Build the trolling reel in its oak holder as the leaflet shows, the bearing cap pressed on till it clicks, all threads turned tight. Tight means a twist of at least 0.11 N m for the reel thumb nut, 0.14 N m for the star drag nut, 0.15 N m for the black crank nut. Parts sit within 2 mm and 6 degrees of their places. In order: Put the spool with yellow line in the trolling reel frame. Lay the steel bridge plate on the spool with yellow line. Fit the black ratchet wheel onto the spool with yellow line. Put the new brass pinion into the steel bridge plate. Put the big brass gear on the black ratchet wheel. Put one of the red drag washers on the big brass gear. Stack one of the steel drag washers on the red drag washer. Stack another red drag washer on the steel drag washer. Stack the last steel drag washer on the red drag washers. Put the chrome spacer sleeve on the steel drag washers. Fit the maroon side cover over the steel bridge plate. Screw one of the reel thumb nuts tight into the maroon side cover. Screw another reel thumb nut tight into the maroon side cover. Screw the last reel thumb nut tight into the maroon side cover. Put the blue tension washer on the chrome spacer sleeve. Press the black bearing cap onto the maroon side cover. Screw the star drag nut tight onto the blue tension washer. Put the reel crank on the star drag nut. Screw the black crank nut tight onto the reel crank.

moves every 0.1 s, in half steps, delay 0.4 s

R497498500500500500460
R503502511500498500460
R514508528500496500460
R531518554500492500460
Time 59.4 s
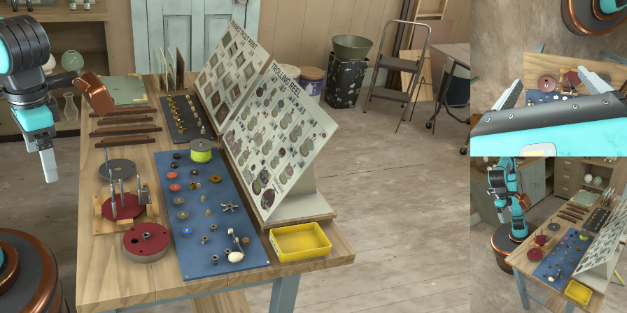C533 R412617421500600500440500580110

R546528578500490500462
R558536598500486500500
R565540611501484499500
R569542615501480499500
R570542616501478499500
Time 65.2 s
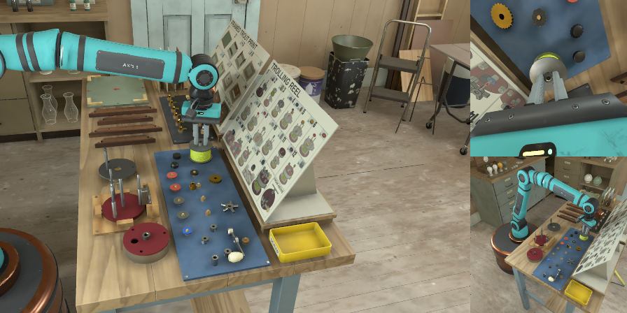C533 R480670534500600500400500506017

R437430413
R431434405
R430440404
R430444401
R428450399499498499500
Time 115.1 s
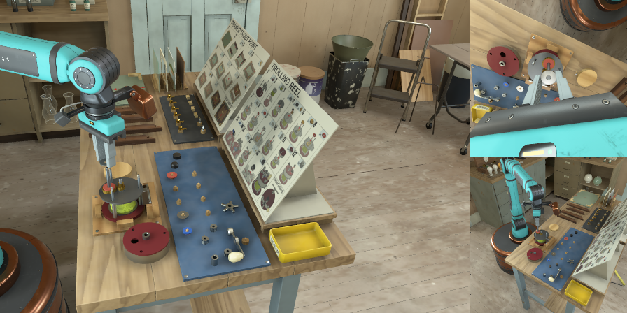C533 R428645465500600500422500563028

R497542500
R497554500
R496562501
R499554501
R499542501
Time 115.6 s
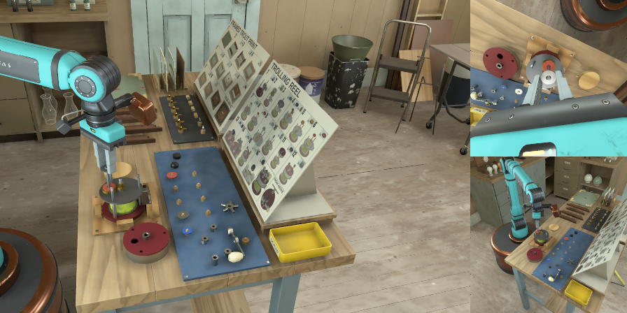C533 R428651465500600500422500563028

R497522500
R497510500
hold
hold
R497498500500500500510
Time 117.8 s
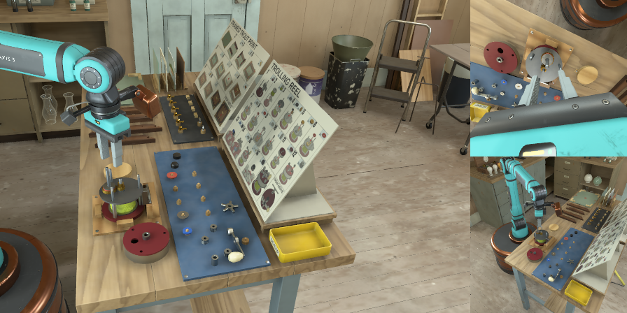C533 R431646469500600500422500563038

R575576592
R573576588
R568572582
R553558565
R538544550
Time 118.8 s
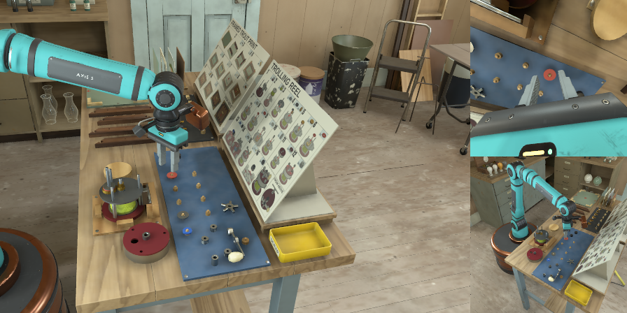C533 R460673503499600500422500563038

R500526500
R500536500
R499534499
R497520500
hold
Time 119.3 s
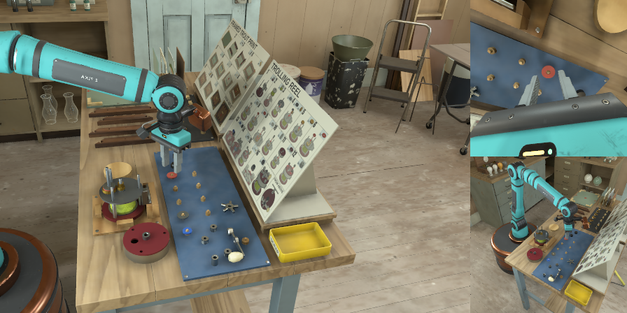C533 R461675505500600500422500563038

hold
R497498500
hold
hold
R497498500500500500462
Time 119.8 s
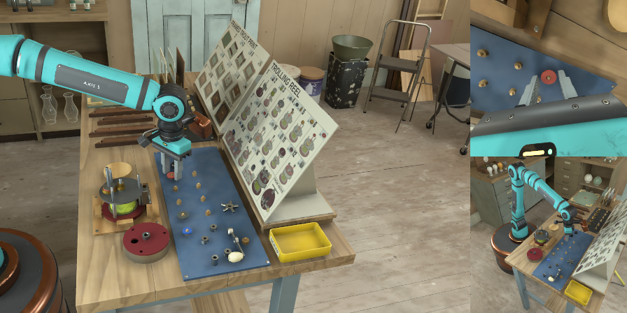C533 R461681505500600500422500563038

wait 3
R497486500
R497468500
R487442490
R472418472
R454404450
R438400432
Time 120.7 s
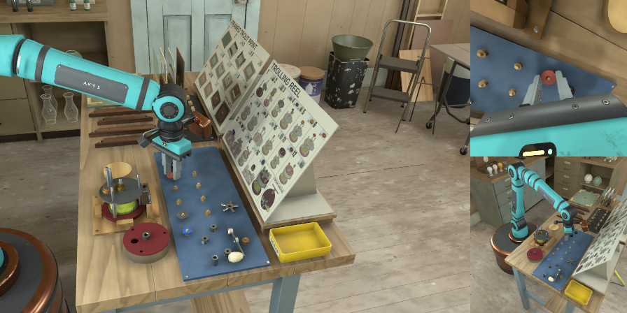C533 R461681504499600500422499563028

R430406420
R424410412
R420416408
R416422406
R414432405
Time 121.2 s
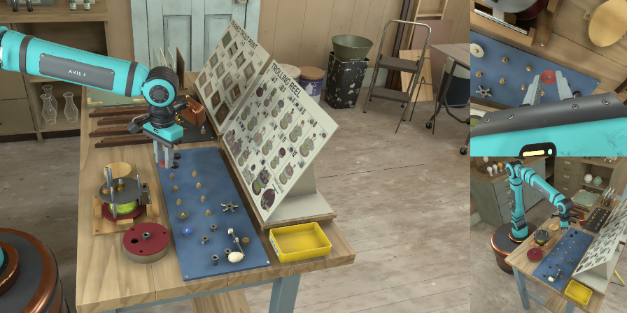C533 R455666498500600500422500563028

R414444405
R423464413
R437482430
R458498455
R479502476
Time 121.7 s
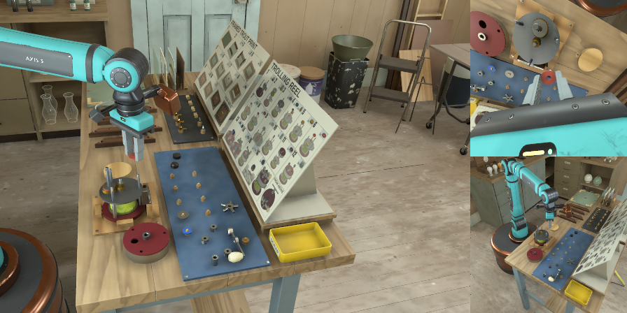C533 R439649479500600501422500563028

hold
hold
hold
hold
R494506500
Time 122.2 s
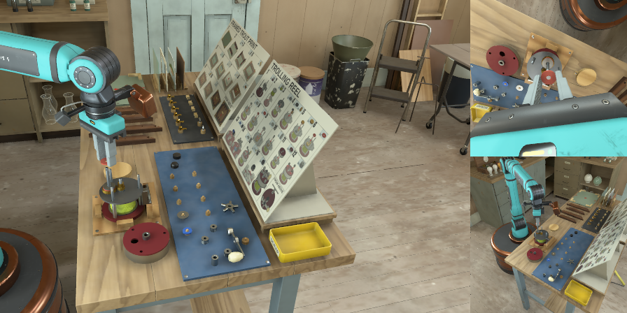C533 R428645465500600500422500563028

R494516500
R496522499
R497522500
R497530500
R497538500
R497552500
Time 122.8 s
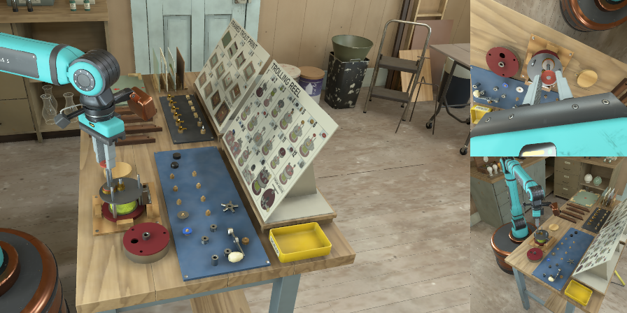C533 R428647465500600500422500563028

R497558500
R499552501
R496540501
R496522501
hold
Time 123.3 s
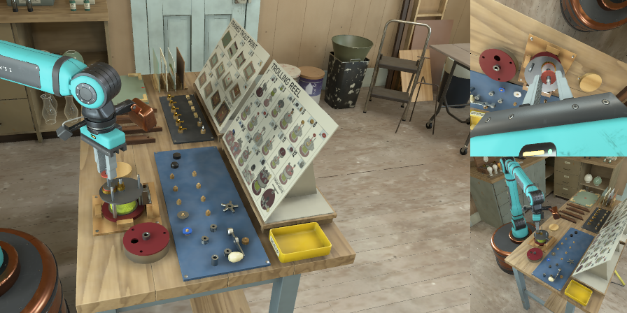C533 R428655465499600500422499563028

hold
hold
R497498500500500500510
hold
hold
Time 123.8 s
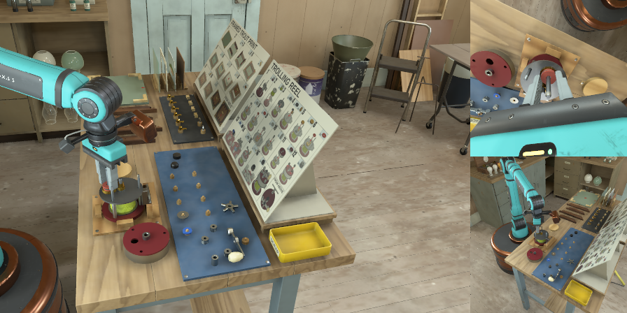C533 R427662465500600500422500563028

hold
R499494501
R499476501
R499456501
R497430500
R497414500
R504418499
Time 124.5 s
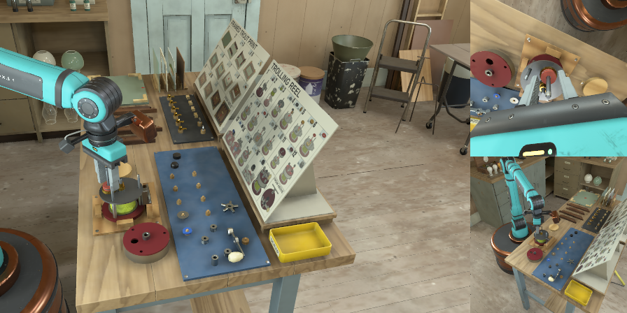C533 R427662465500600500422500563038

R513436499
R540464497
R565486495
R595510493
R612530491
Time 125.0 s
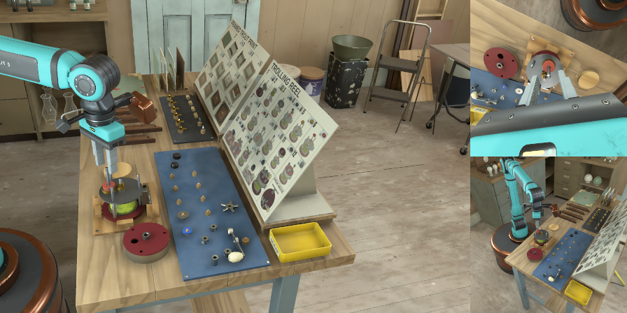C533 R428648465500600500422500563038

R617548491
R617560491
R610572492
R605580492
R591588492
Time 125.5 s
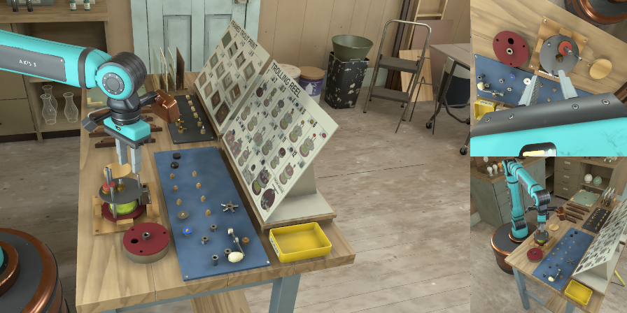C533 R445648463499600500422499563038

R578588493
R555578496
R534560497
R516534499
hold
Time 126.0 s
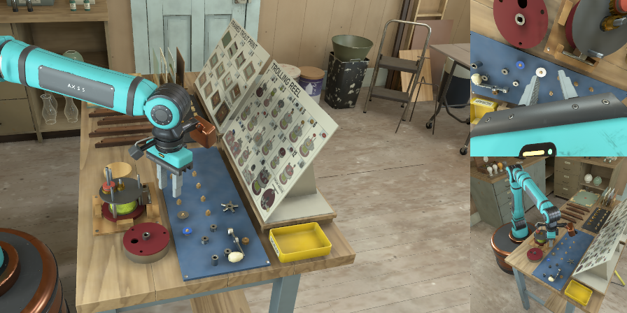C533 R468664462499600500422499563038

hold
hold
R496512501
R496526501
R496536501
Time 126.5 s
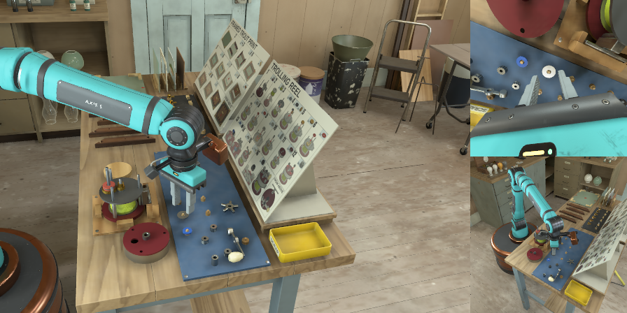C533 R474675461499600500422500563038

R496534501
R496520501
R497508500
hold
hold
hold
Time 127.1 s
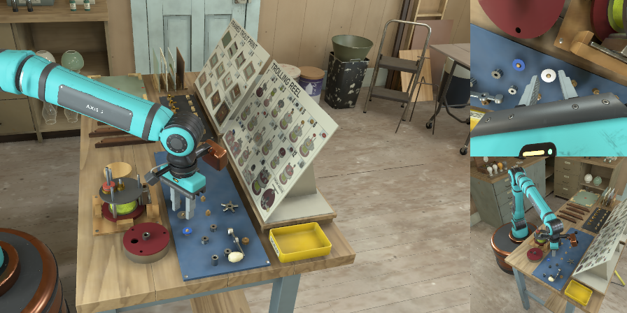C533 R474680461499600500422499563038

R497496500499500499462
hold
hold
hold
R499494501
R496480501
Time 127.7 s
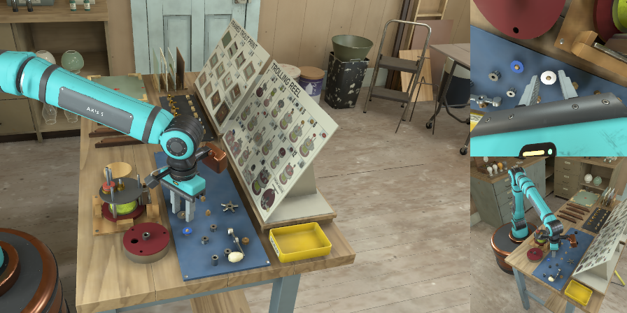C533 R474681461500600500422500563034

R493458501
R475432503
R453412504
R429402505
R411398507
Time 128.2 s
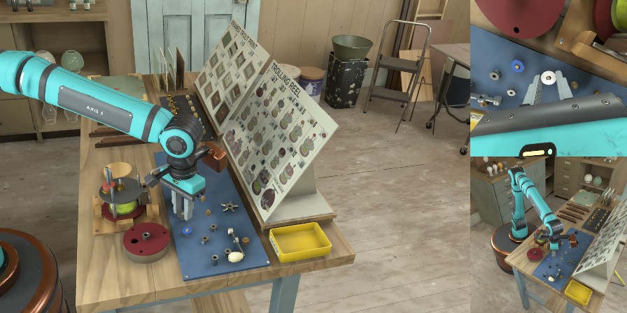C533 R474680461500600499422500563028

R401402508501500501500
R392408508
R388414509
R383422509
R381436511
